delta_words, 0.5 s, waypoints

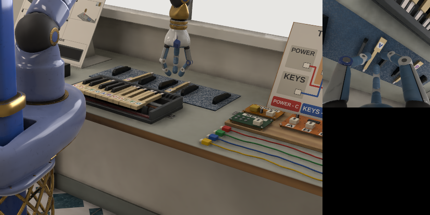R 75 532 1763, -1 100 -3, -84 1 55, 28, tips 0 -22 146, 19 11 147, -19 11 146. Base. Camera 611, 2 35 94, 100 -5 0

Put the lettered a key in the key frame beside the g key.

R right 13 down 26 away 30 tipaway 2t500499500i500500500m500500501 B500500500
